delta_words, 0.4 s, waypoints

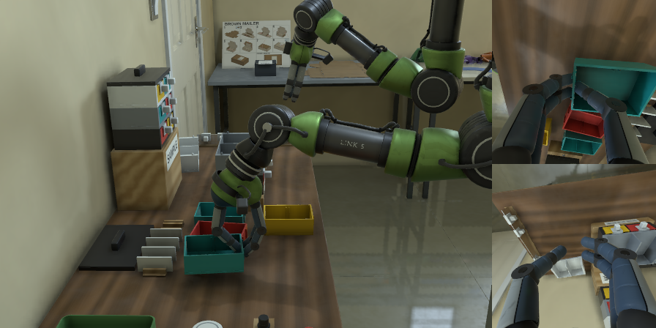R 111 325 1407, -24 97 1, -7 0 -100, 22, tips 0 -20 145, 12 19 146, -12 19 146. L -22 480 858, 4 100 1, -100 4 -5, 0, tips 0 7 144, 12 -7 146, -12 -7 146. Base. Camera 542, -1 35 94, 100 3 0

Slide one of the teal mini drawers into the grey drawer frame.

R right 0 open 1t500500500i500500500m500500500 L right 13 up 74 away 75 cw 1t500473482i500523487m500524486 B500500500
